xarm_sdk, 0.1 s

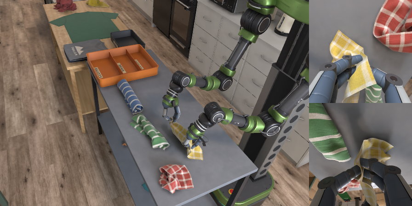R 614 -84 119, -1 34 -94, -100 2 2, 0, tips 0 -3 141, 12 4 144, -12 6 144. L 608 105 120, 0 -14 -99, 100 7 -1, 0, tips 0 2 140, 12 -5 144, -12 -5 145. Base. Camera 1146 742 1083, -34 -67 -65, -91 41 5
right.set_servo_cartesian([613.8, -84.3, 118.5, 178.9, 19.9, -91.7])
right.set_gripper_position(0)
right.move_thumb(0.0, -2.7, 140.7)
right.move_index(11.5, 3.8, 143.7)
right.move_middle(-11.5, 5.6, 144.1)
left.set_servo_cartesian([608.3, 104.6, 119.8, -179.4, 7.8, 94.2])
left.set_gripper_position(0)
left.move_thumb(0.0, 1.7, 140.5)
left.move_index(11.5, -4.9, 143.9)
left.move_middle(-11.5, -4.6, 144.7)
base.move(0.0, 0.0, 0.0)

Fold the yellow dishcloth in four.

right.set_servo_cartesian([623.0, -84.4, 111.8, 179.0, 19.8, -91.8])
right.move_thumb(0.0, 16.2, 128.6)
right.move_index(11.5, -12.1, 135.5)
right.move_middle(-11.5, -12.4, 134.9)
left.set_servo_cartesian([617.4, 106.5, 112.9, -179.6, 7.9, 94.4])
left.move_thumb(0.0, -17.0, 129.2)
left.move_index(11.5, 11.9, 135.1)
left.move_middle(-11.5, 13.9, 134.0)
